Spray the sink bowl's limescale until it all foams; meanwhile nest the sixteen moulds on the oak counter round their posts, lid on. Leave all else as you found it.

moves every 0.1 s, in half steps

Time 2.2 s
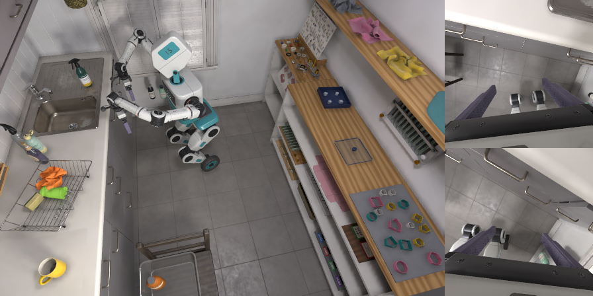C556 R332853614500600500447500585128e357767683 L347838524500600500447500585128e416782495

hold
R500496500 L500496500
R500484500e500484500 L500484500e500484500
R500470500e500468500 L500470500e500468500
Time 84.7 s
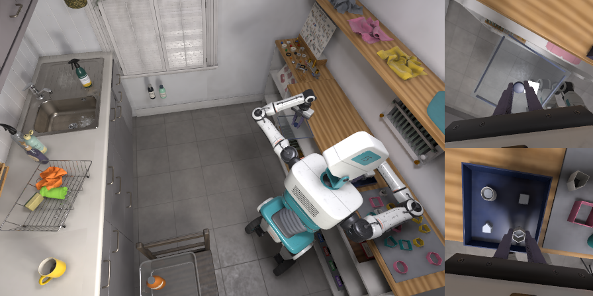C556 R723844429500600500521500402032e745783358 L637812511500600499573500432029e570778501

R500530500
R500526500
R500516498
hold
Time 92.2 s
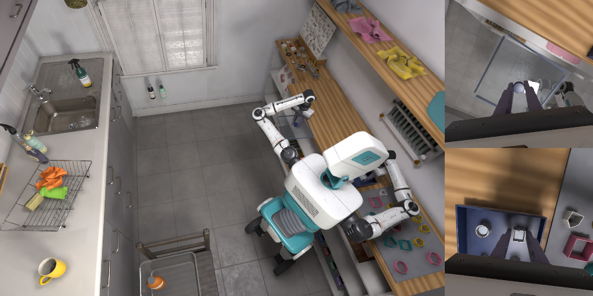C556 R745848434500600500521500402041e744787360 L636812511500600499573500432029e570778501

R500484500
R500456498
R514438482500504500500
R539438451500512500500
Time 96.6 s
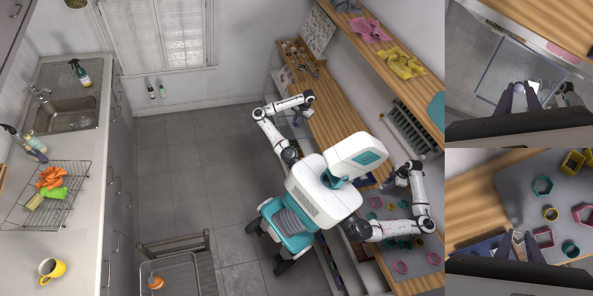C556 R762835412500600500465500406032e749782339 L636812511499600499573500432029e570778501

R466494529500554500500
R468498530500554500500
R466500529502554500500
R466500529502556500500
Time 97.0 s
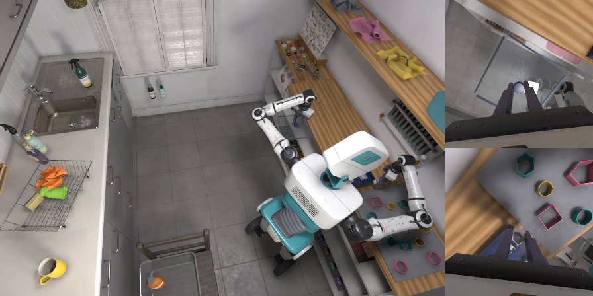C556 R754834418500600500430500428032e748781345 L637812511499600499573500432029e570778501

R466500529500556500500
R466500529500554502500
R468500530500554500500
R468500530500554500500
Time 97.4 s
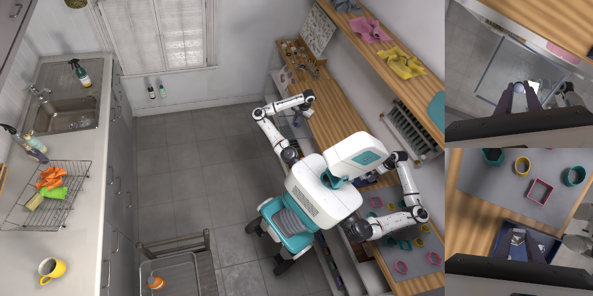C556 R747834425500600500407500462032e747782351 L637812511499600499573500432029e570778501

R466500529500554500500
R466500529502554500500
R466500529502554500500
R466500529500556500500
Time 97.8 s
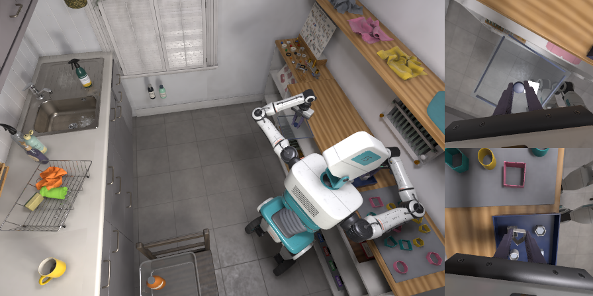C556 R739834431500600500400500502032e745782358 L636812511499600499573500432029e570778501

R468500530500556500500
R468500530500554500500
R466500529500554500500
R466500529500554500500
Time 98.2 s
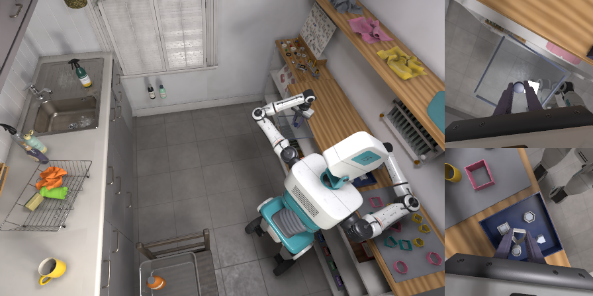C556 R732834438500600499410500543032e742781365 L637812511499600499573500432029e570778501

R466498529502554500500
R468498528502554500500
R468500528500554500500
R466504529500554500500
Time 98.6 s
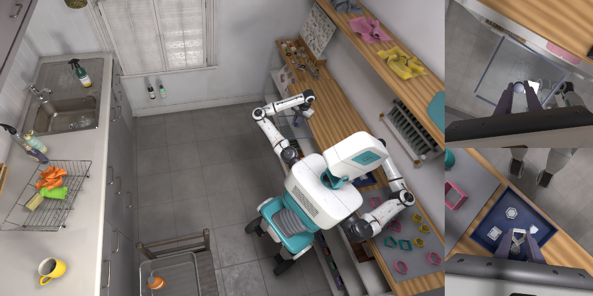C556 R725834444500600500434500575032e738781372 L637812511499600499573500432029e570778501

R466510529500554500500
R468514528500552500500
R472514524500546500500
R478510518502534500500
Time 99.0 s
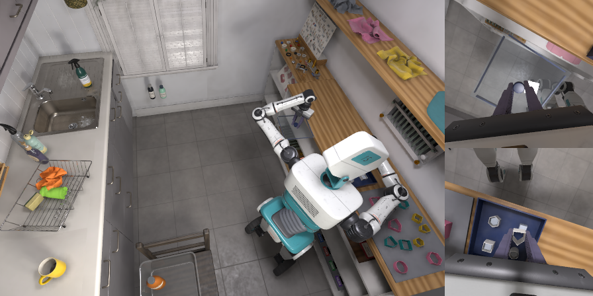C556 R718837450500600499467501594032e734782378 L636812511499600499573500432029e570778501

R486508514502524500500
R492506508500514500500
R496502504500506500500
hold
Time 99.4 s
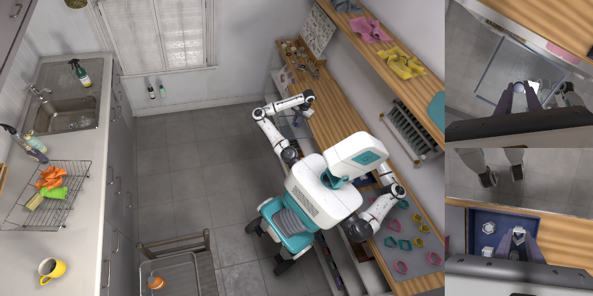C556 R715838452500600500479500598032e732782380 L637812511500600499573500432029e570778501

hold
hold
hold
R500516498
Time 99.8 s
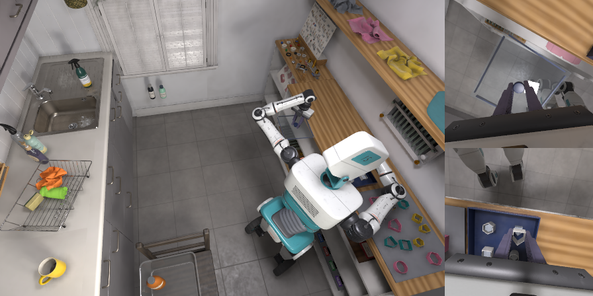C556 R715838452500600500479500598032e732782380 L636812511500600499573500432029e570778501

R502530498
R502536498
R500532500
R498530500
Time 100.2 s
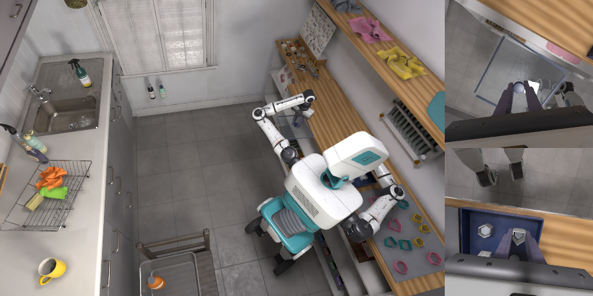C556 R716845452500600500479500598032e733786379 L636812511500600499573500432029e570778501

R500526500
R500516500
hold
hold
R500500500498500502517
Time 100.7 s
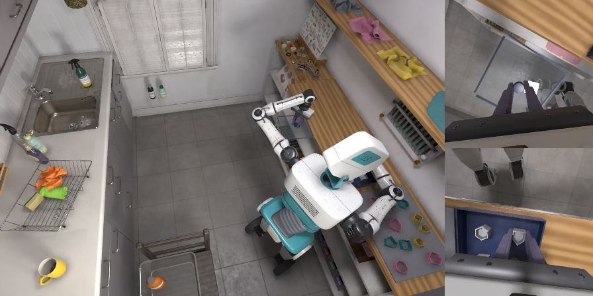C556 R716848452500600500479500598032e733788379 L636812511500600499573500432029e570778501

hold
R500500500500500500500
hold
hold
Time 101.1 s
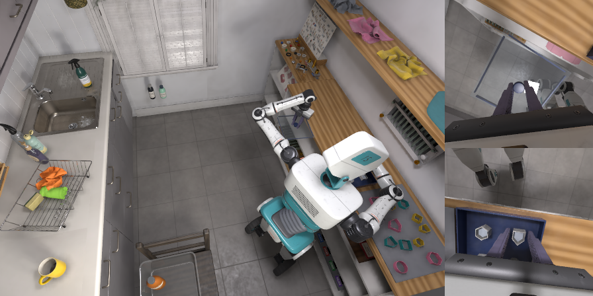C556 R716848452500600500479500598049e733788379 L636812511500600499573500432029e570778501

hold
R500494500
R502466498
R508436490500496500500
R535434459500480500500
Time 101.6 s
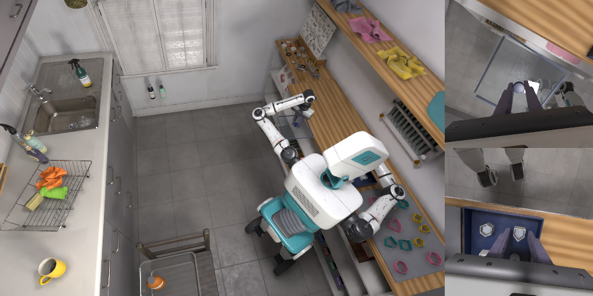C556 R716841451500600500478500597049e733784379 L636812511500600499573500432029e570778501

R563450423500464500500
R582474401500456500500e556474399
R584492395498454500500e550480391 Le500498498
R584498395498452500500
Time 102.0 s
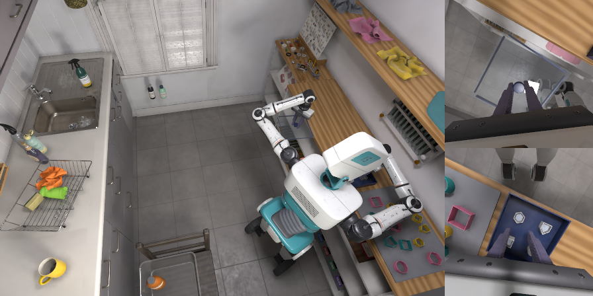C556 R732834432500600500449500586049e744779359 L637812511499600499573500432029e570778501

R584500395498452502500
R586502395498452500500
R586500397498452500500
R584500395498452500500
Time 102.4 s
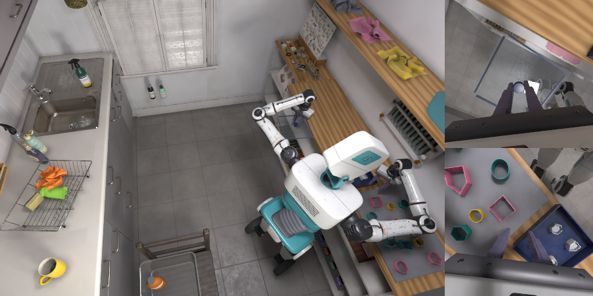C556 R751834409500600500422500563049e749780335 L636812511500600499573500432029e570778501

R582502397498454500500
R573508409500458500500
R563512423500464500500
R547514445498474500500
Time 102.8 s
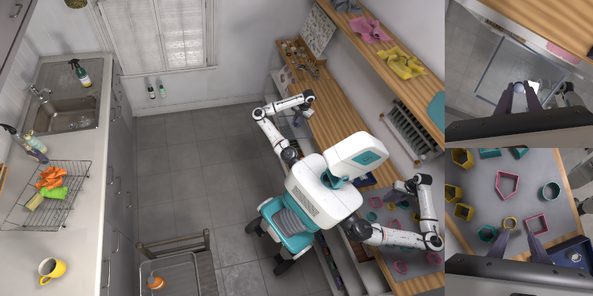C556 R767836389500600500406500535049e748782318 L636812511500600499573500432029e570778501

R531514464498482498500
R514510482
R504502494
R500500500500500500500
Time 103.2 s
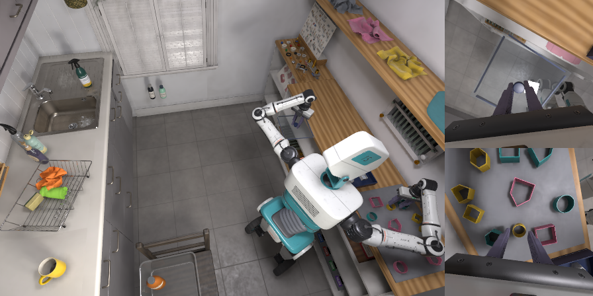C556 R771838384501600499404501528049e748782314 L636812511500600499573500432029e570778501

hold
hold
R498520502
R498540502
R498546500
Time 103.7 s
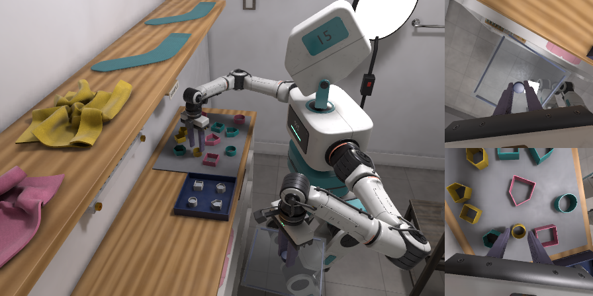C537 R464736564500600501577500436049e514678619 L537706394501600500460500592029e602672377

R500538500498500501500
R500522500
hold
hold
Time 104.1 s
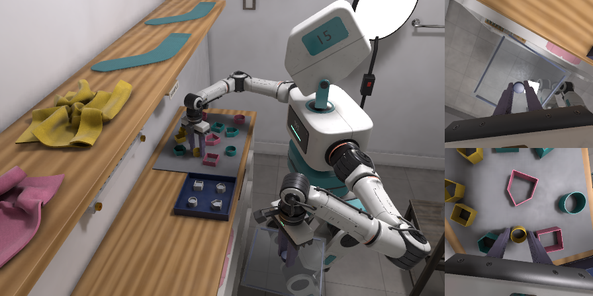C537 R465741564500600500577500436049e515680620 L537706394501600500460500592029e602672377

hold
R500498500500500500489
hold
R500500500
hold
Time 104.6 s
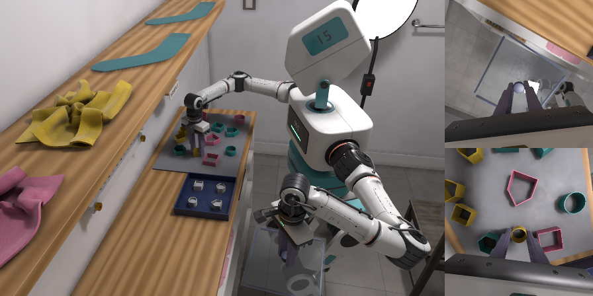C537 R465741564500600500577500436041e515680620 L537706394501600500460500592029e602672377

R500484500
R500454500499500498495
R499438472500496500500
R498444429502486499500
